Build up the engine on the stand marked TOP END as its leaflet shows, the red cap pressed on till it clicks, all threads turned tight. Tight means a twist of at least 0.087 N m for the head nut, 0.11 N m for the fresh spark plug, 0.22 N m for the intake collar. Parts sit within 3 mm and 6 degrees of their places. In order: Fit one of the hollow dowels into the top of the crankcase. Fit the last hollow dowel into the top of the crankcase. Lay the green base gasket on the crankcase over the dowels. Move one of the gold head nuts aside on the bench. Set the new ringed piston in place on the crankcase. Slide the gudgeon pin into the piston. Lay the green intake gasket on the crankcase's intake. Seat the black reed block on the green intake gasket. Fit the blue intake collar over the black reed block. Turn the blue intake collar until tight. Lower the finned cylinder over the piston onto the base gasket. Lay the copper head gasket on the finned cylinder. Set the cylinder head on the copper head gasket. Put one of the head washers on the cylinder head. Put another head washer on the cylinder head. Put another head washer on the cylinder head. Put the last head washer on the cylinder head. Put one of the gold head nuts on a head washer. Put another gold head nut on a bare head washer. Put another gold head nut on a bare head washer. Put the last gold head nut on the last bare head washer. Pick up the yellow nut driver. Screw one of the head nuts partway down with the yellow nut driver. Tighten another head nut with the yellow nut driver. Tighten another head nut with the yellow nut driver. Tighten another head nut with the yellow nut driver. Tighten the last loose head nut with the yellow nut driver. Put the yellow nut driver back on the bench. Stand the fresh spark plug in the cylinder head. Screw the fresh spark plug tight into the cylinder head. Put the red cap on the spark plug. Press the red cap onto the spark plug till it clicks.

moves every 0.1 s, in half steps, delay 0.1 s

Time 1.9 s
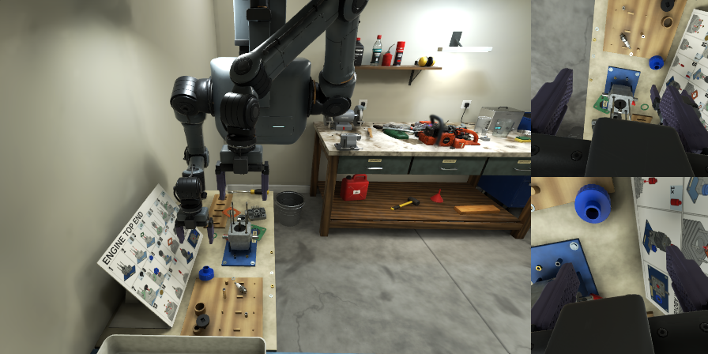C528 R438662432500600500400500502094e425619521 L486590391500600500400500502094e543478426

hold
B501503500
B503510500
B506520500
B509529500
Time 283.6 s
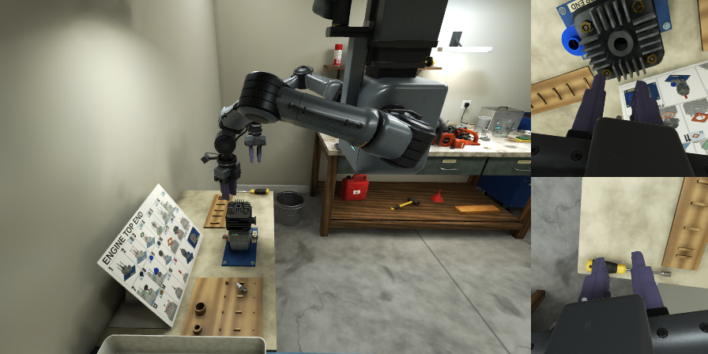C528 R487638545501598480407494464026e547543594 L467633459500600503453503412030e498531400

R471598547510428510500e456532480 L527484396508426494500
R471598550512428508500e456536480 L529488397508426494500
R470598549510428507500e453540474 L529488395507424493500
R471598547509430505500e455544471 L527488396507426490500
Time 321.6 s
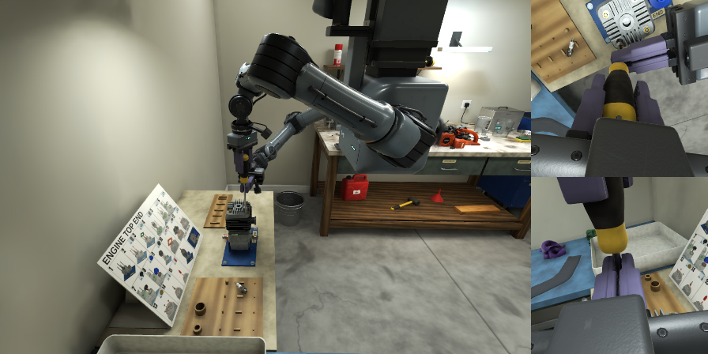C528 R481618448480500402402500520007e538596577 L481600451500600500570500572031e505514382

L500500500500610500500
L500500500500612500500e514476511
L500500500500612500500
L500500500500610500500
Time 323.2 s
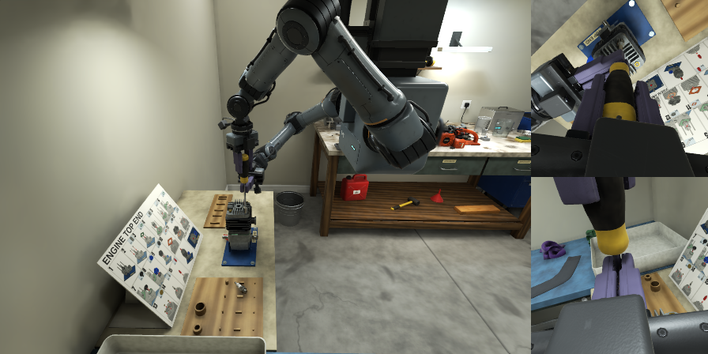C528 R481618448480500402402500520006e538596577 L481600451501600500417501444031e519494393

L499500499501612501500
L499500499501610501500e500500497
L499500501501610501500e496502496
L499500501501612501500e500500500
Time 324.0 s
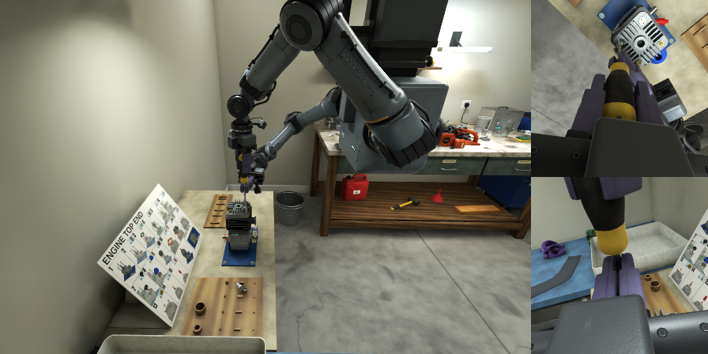C528 R481618448480500402402500520006e538596577 L481600450500600499453501588031e521492395

L501500501501588501500
L501500501500562500500
L501500501500534500500
hold
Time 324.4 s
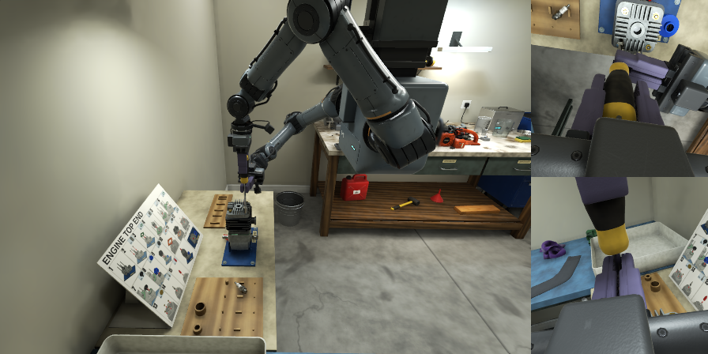C528 R481618448480500402402500520006e538596577 L481600451500600499509501600031e524489399

L500500500501502499500
hold
hold
L501500501500500500513
hold
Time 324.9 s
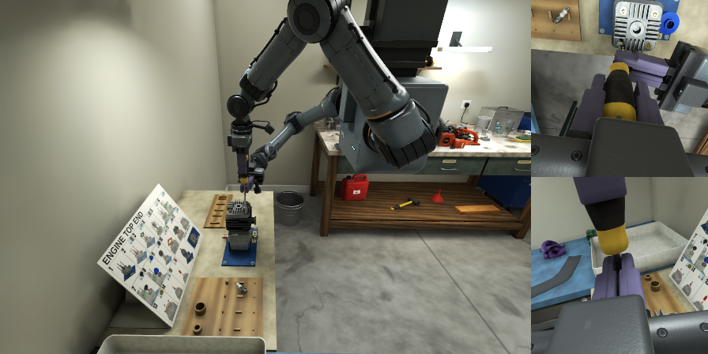C528 R481618448481500402402500519006e538596577 L481600451500600500511500599031e525489399

hold
L500500500501500499500
hold
hold
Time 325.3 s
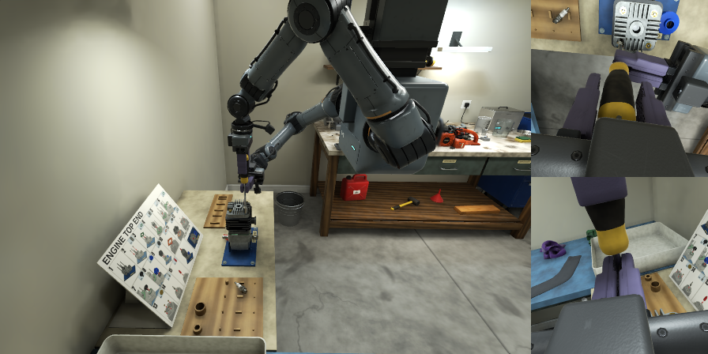C528 R481618448481500402402500519006e538596577 L481600451500600500511500599044e525489399

L500500500500496500500
L500500500500476500500
L500500500500452500500
L500500500500424500500
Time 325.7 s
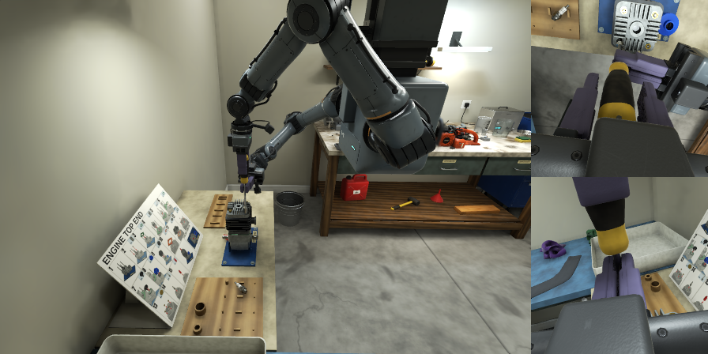C528 R481618448481500402402500519006e538596577 L481600451500600500504500600044e524489398

L500502500500402500500
L500500500500392500500
L500500500500390500500
L500500500500390500500
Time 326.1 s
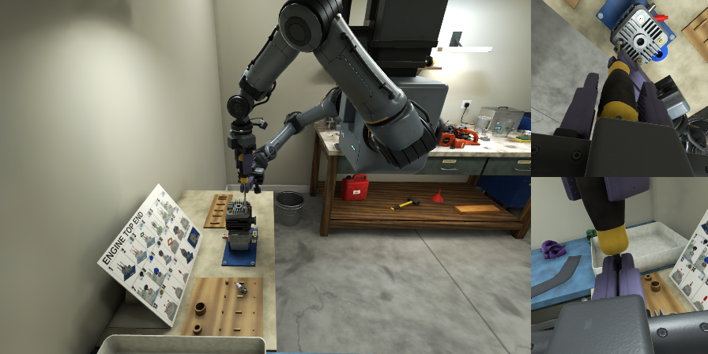C528 R481618448481500402402500519006e538596577 L481600451500600500440500580044e520493394

L500500500500390500500e483520486
L500500500500388500500
L500502500499390501500
L500500500499390499500
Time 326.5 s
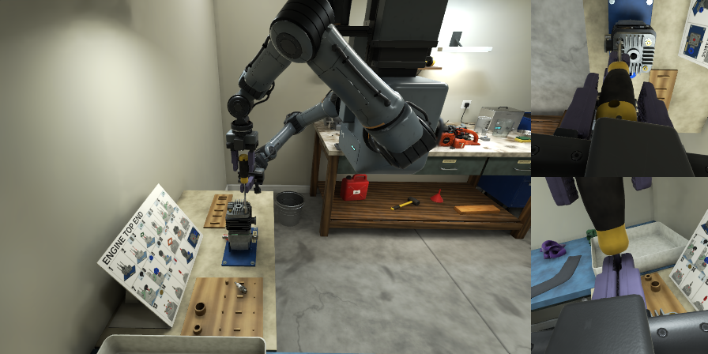C528 R481618448481500402402500519006e538596577 L481600451500600501400500508044e515498389

L500500500500390500500
L500500500500390500500e486520489
L501500501500390500500
L500500500500390500500
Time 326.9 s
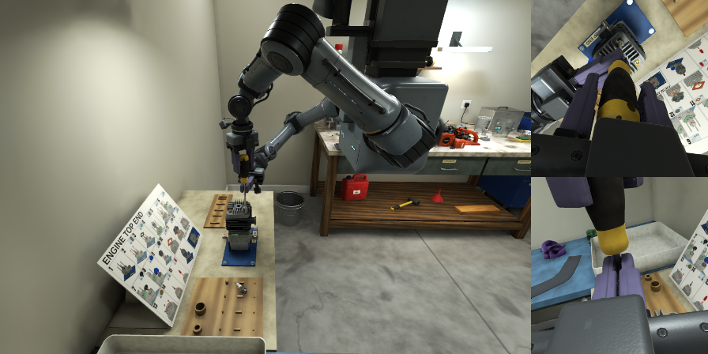C528 R481618448481500402402500519006e538596577 L481600451500600500427500432044e511503386

L500500500500390500500
L500500500499390499500e489520495
L500502500499390499500
L500500500500390500500
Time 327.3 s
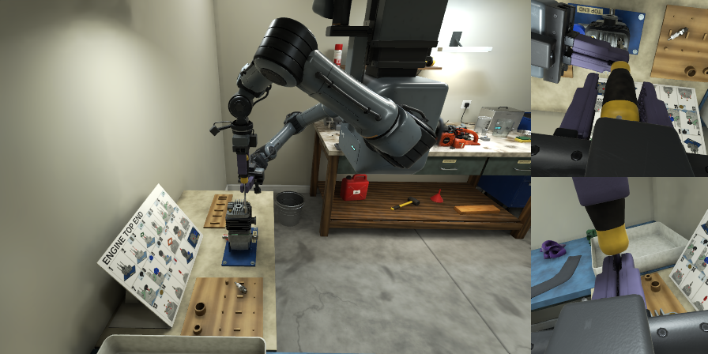C528 R481618448481500402402500519006e538596577 L481600451500600500502500400044e508508384

L500500500499390501500e499502499
L500500500500390500500e502496504
L500500500500390500500e501496501
L500500500500390500500e500500500
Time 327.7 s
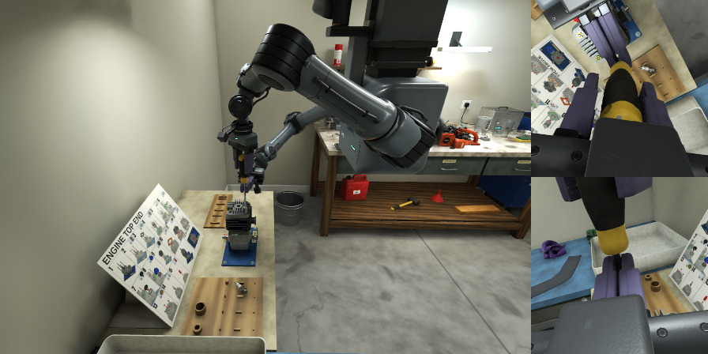C528 R481618448481500402402500519006e538596577 L481600451500600500576500435044e507510383

L501500501500390500500e499504501
L500500500500388500500e500500500
L500500500500388500500e497502500
L500500500500390500500e501496501
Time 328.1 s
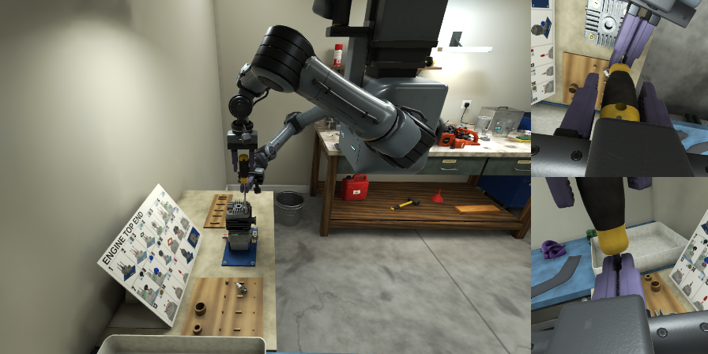C528 R481618448481500402402500519006e538596577 L481600451500600500599500513044e507510383

L500502500500390500500e500500500
L501500499500390500500
L500500500501394499500
L500500500500412500500e494510497
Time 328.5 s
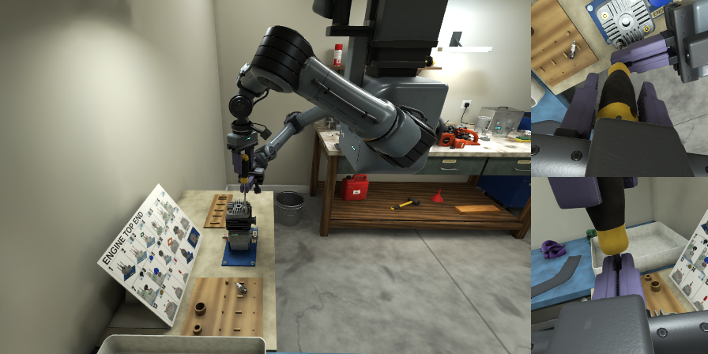C528 R481618448481500402402500519006e538596577 L481600451500600500557500582044e506512383

L500500500500438500495e487526496
L500500500500466500500
L501502499499488499495e491520497
L500500500500500500500
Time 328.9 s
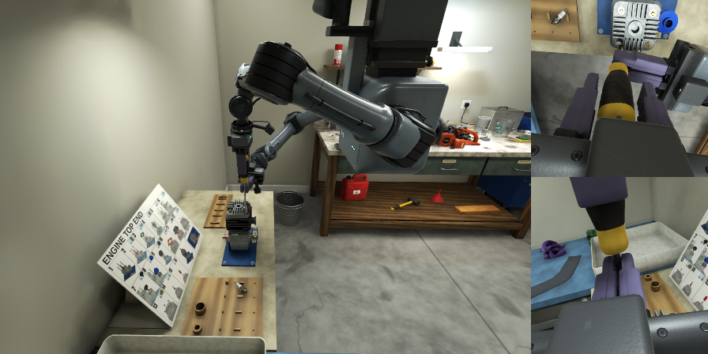C528 R481618448481500402402500519006e538596577 L481601451500600500511500599043e504517382

L500500500500502500495
hold
L500500500500500500495
hold
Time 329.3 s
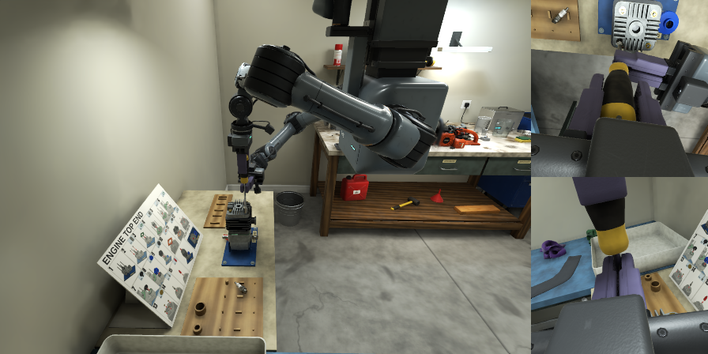C528 R481618448481500402402500519006e538596577 L481600451500600500511500599034e503518382

L500500500500500500495
hold
L500500500500504500495
L500500500500524500500e507484501
L500500500500548500500
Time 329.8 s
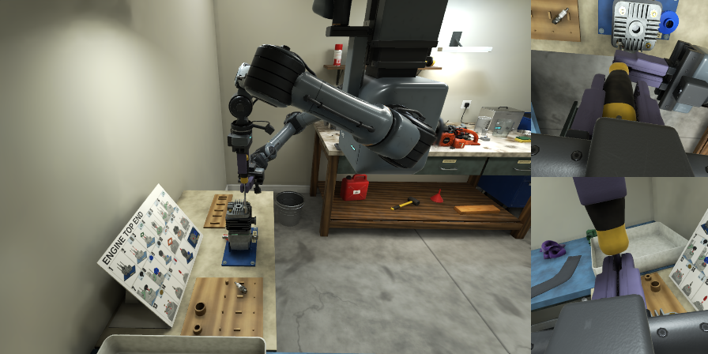C528 R481618448481500402402500519006e538596577 L481600451500600500514500599031e503518382

L501500501500576500504
R501500499 L501500501500600500500e511478505
L500500500500610500500
L500500500500610500500
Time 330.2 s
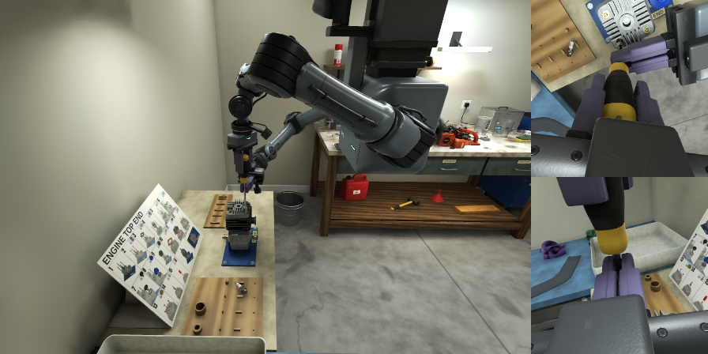C528 R481618448480500402402500520007e538596577 L481600451500600500570500572031e505513383

L500500500500610500500e513476507
L500500500500610500500
L500500500500612500500
L500500500500612500500e514476511
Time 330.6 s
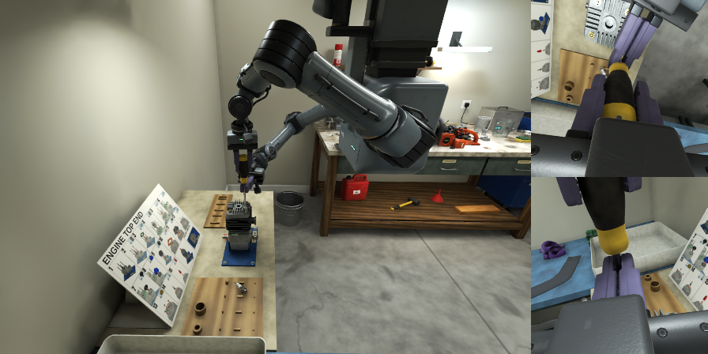C528 R481618448480500402402500520006e538596577 L481600451500600500600500497031e508509384

L500502500500610500500
L500502500500610500500e517474514
L500502500500612500500
L500502500500612500500
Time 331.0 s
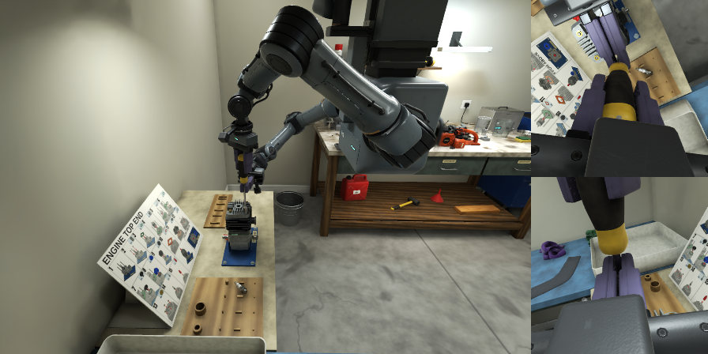C528 R481618448480500402402500520006e538596577 L481600451501600500565500424031e511503386

L500502500500610500500e519476515
L500502500501610501500
L500502500501612501500
L500502500499612501500e519476521
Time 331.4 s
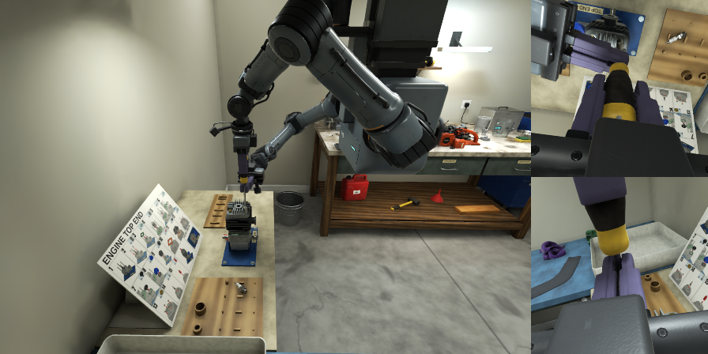C528 R481618448480500402402500520007e538596577 L481600451501600501487501401031e515498389

L500502500499612501500
L500502500499610501500
L499502499500610500500
L499502499500612500500e506494508
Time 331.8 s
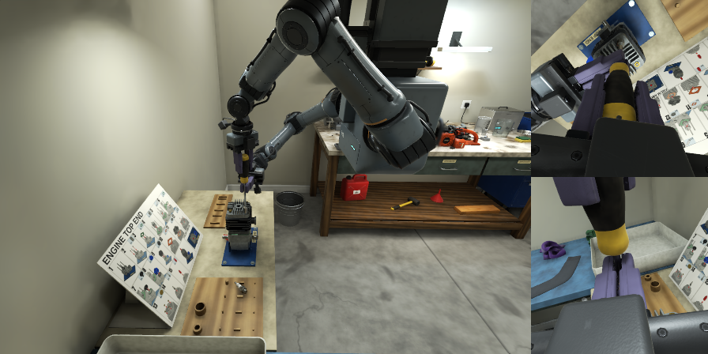C528 R481618448480500402402500520006e538596577 L481600451501600500417501444031e519494393

L500502500501612501500e501500501
L499502501501610501500e500502500
L499502501501610501500e496504499
L499502501501610501500e499500499
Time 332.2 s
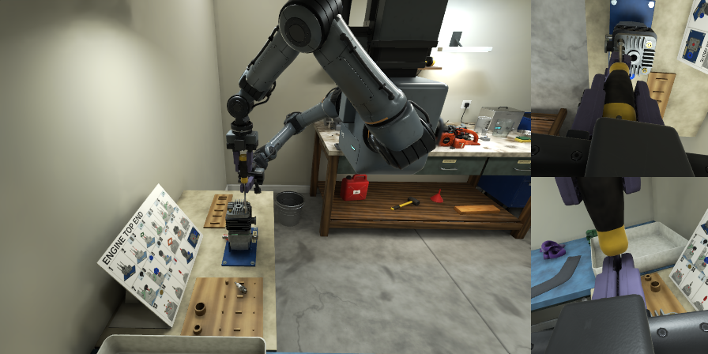C528 R481618448480500402402500520006e538596577 L481600451501600500403501524031e520493394

L500502500501612501500e497502497
L499502501501612501500
L499502501501612501500
L501502501501606501500
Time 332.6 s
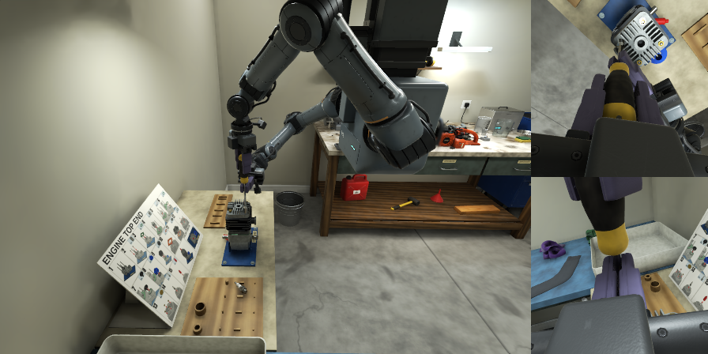C528 R481618448480500402402500520006e538596577 L481600450500600500453501588031e521492395

L501502501500586500500
L501502501501564499500
L501502501501536499500
L501502501
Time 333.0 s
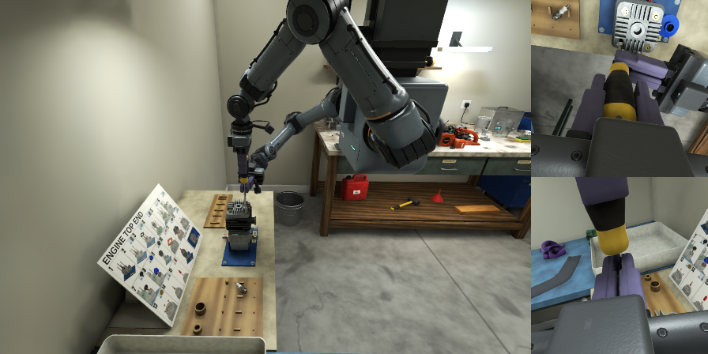C528 R481618448480500402402500520006e538596577 L481601450500600500509500600031e524489398

hold
hold
L501502501501500499513
hold
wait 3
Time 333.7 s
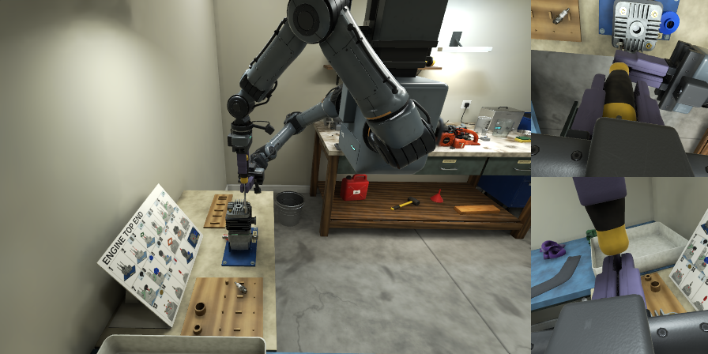C528 R481618448481500402402500519006e538596577 L481601451500600500512500599032e524489399

hold
L500500500500486500500
L500500500500464500500
L500500500500436500500
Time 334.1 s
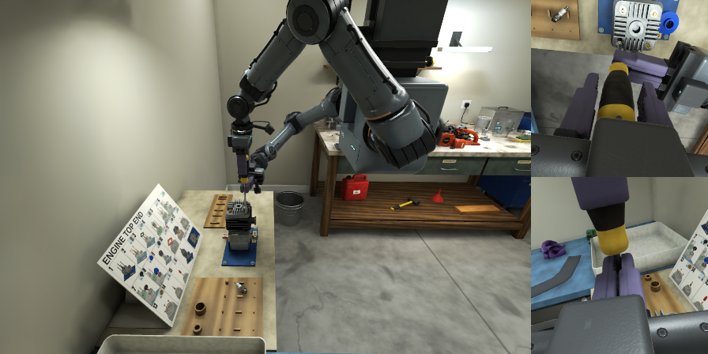C528 R481618448481500402402499519006e538596577 L481601451500600500508500600044e524489398

L500500500500410500500
L500500500500396500500
L499500499500390500500
L500500500500390500500
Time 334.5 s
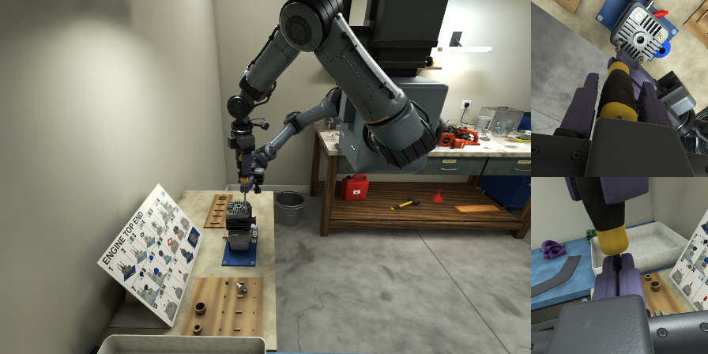C528 R481618448481500402402499519006e538596577 L481601451500600500448500585044e520493394

L500500500499390501500
L500502500500390500500e484518488
L500502500500390500500
L500500500500390500500
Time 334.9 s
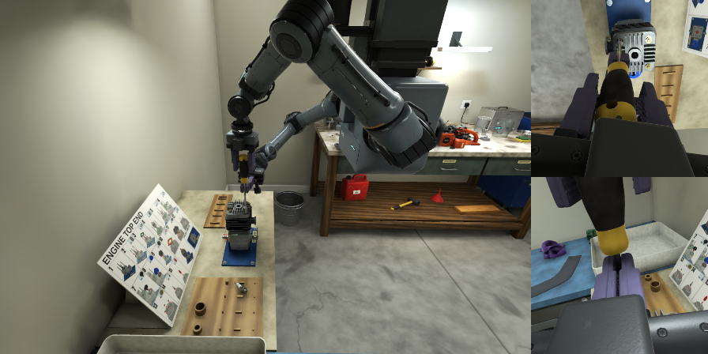C528 R481618448481500402402500519006e538596577 L481601451500600500402500519044e516497390

L500500500500390500500
L500500500500390500500
L500500500499390499500
L500500500499390499500e487520493
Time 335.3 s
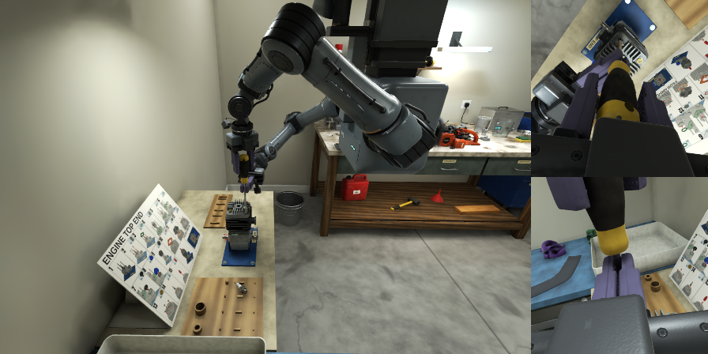C528 R481618448481500402402500519006e538596577 L481601451500600500420500440044e511503386

L500500500500390500500
L501500501500390500500
L501502499500388500500
L500502500499390501500e489518495
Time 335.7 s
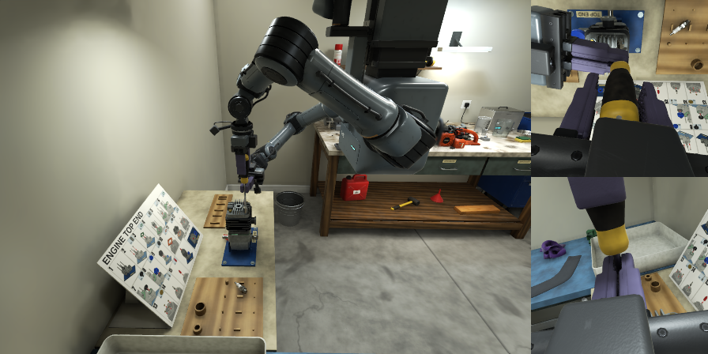C528 R481618448481500402402500519006e538596577 L481601451500600500491500400044e508508384

L500500500499390499500e496506502
L500500500500390500500e500498503
L500500500500390500500
L501500501500390500500e501498501
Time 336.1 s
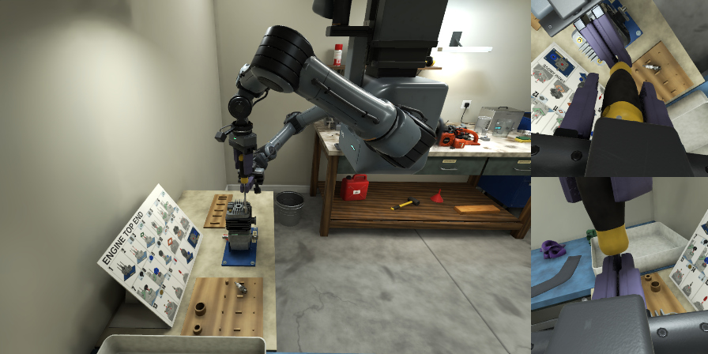C528 R481618448481500402402500519006e538596577 L481601451500600500568500427044e507511383

L500500500500390500500
L500500500500390500500e503494503
L500502500499388499500e503496503
L500500500499388499500e501498501
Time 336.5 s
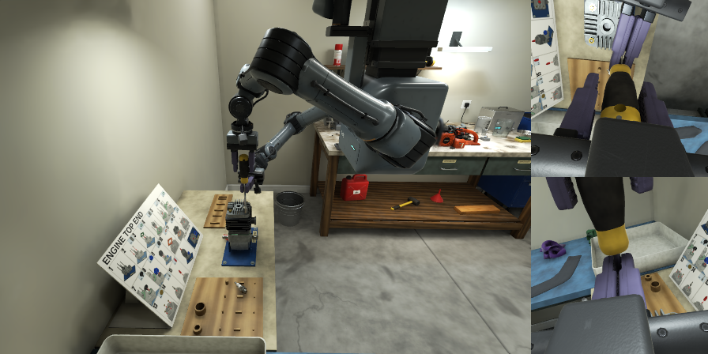C528 R481618448481500402402500519006e538596577 L481601451500600500600500502044e507511383

L500500500500390500500e500500500
L500498500500390500500
L500500500500390500500e491516495
L500502500500402500500
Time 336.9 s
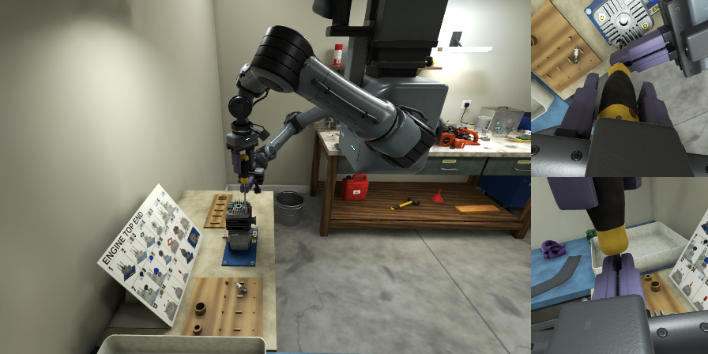C528 R481618448481500402402500519006e538596577 L481601451500600500566500576044e506512383

L501500501500424500500
L501500499500452500495e484534493
L500500497500480500500
L501500499500496500495
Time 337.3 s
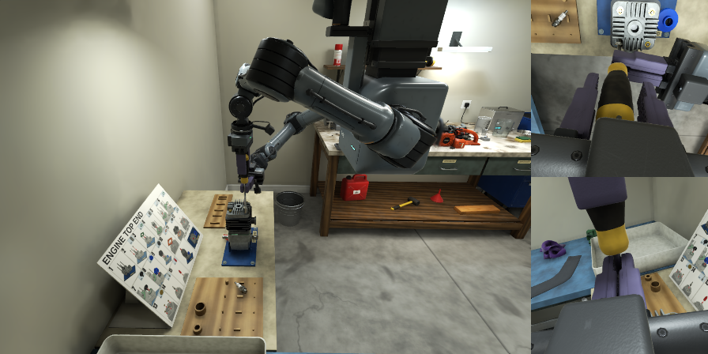C528 R481618448481500402402500519006e538596577 L481601451500600500513500599044e504517382

L500500500500500500495
hold
L500500500500500500495
hold
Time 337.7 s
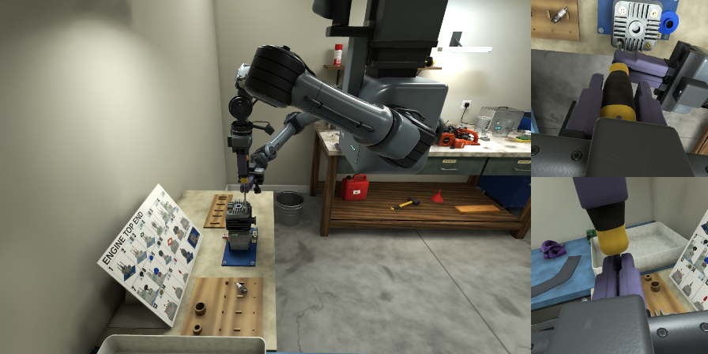C528 R481618448481500402402499519006e538596577 L481601451500600500511500599035e503518382

L500500500500500500495
hold
L500500500500500500495
L500500500500514500500
L500500500500536500504e507484504
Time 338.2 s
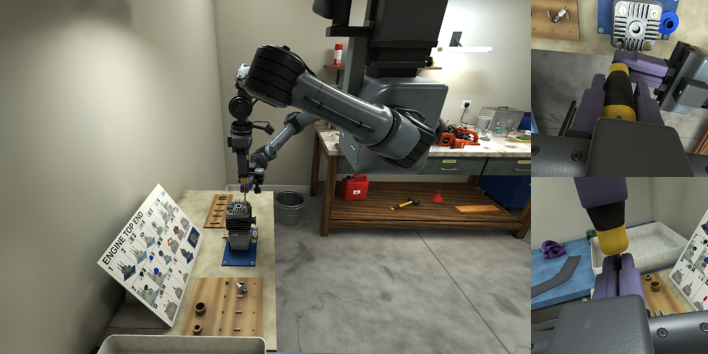C528 R481618448481500402402500519006e538596577 L481601451500600500512500599031e503518382

L500500500500562500500
L500500500500590500500
L500500500500606500500e512476508
L500500500500610500500
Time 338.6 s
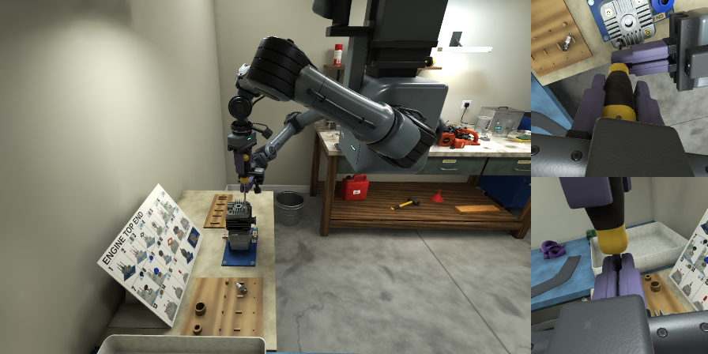C528 R481618448480500402402500520007e538596577 L481601451501600500562499579031e505515382

L500500500500610500500
L501500501500610500500e513476510
L500500500500612500500
L500500500500612500500
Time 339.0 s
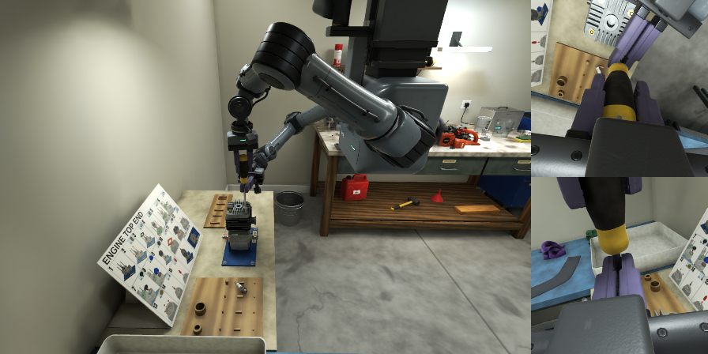C528 R481618448480500402402500520006e538596577 L481601451501600500600499507031e507509384

L500500500500610500500e516476510
L500500500501610501500
L500500500501610501500
L499500501500612500500e517474517
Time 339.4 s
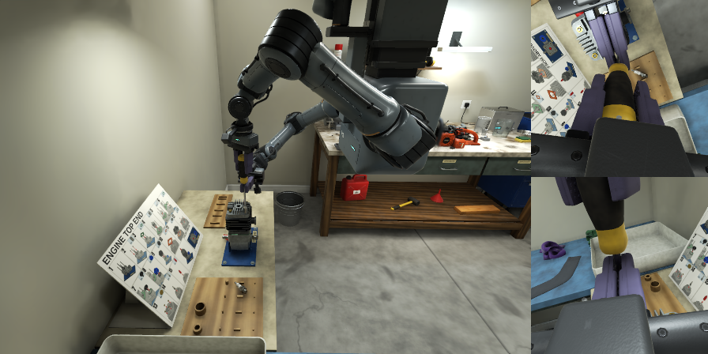C528 R481618448480500402402500520006e538596577 L481601450500600500572500431031e511505386

L499500501500612500500
L500500500500610500500
L500500500501610501500e520474517
L500500500501612501500
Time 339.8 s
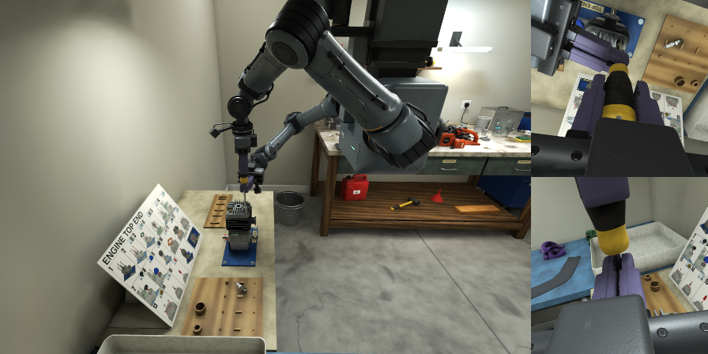C528 R481618448480500402402500520007e538596577 L481601451501600500497500400031e514500389

L499500501501612501500
L499500501499610501500
L500502500499610501500
L499502499501610501500e512488511
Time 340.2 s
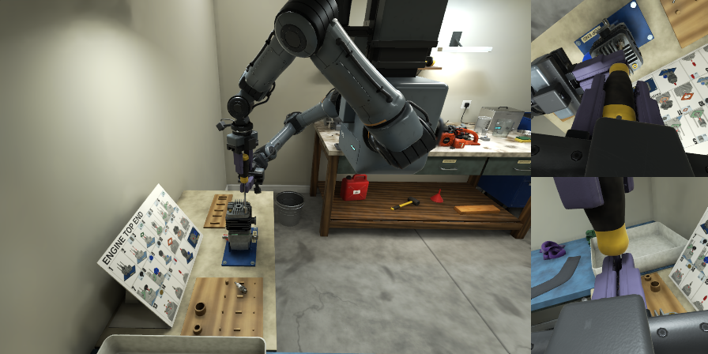C528 R481618448480500402402500520007e538596577 L481601451501600500424500435031e518495393

L499502499501612501500e504496501
L500502500501612501500e499502499
L499502501501610501500e500500500
L499502501501610501500e499502499
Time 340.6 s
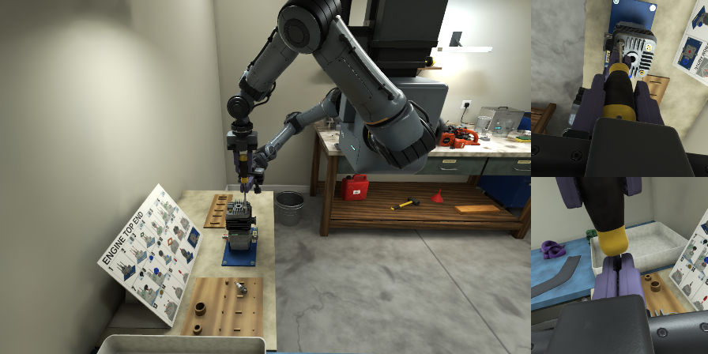C528 R481618448480500402402500520006e538596577 L481601451501600500401501514031e520493394

L500502500501612501500e501498501
L500502500501612501500e500500500
L499502501501610501500
L499502501501610501500
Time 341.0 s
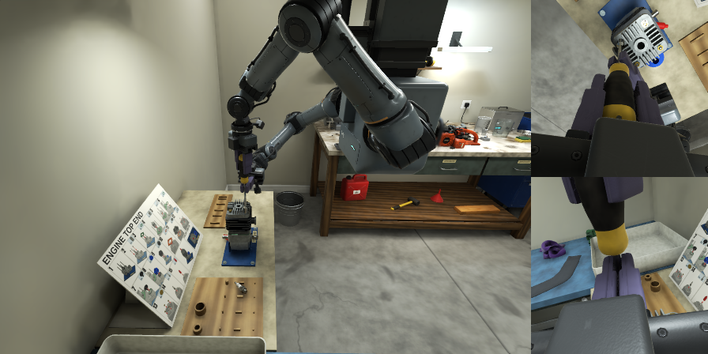C528 R481618448480500402402500520006e538596577 L481601451501600500444501583031e520493395

L501502501501598501500
L501502501500578500500
L501502501500550500500
L500502500501522499500
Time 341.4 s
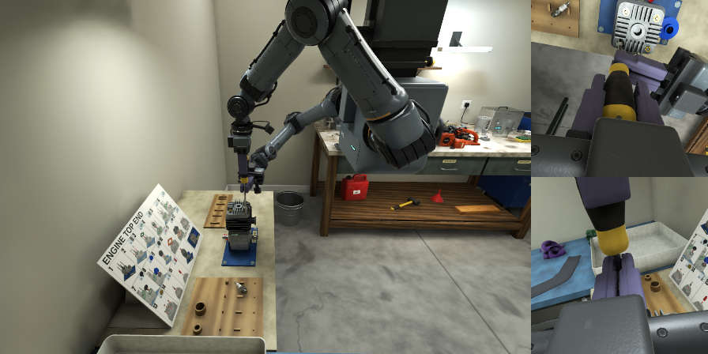C528 R481618448480500402402500520007e538596577 L481601451500600500506500600031e523490398

hold
hold
L501502501500498500513
hold
hold
